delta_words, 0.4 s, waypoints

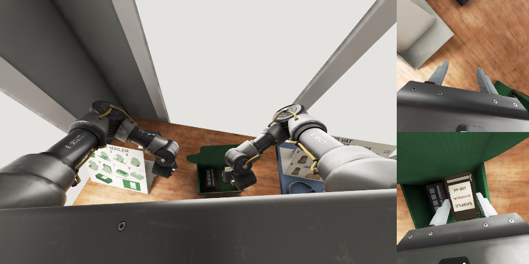R 170 727 199, -1 95 32, 100 0 5, 62. L -172 736 237, -14 95 30, 91 0 41, 65. Base. Camera 850, 0 84 54, 100 0 0

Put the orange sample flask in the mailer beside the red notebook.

R right 1 down 41 away 4 tipaway 0 close 6 L right 0
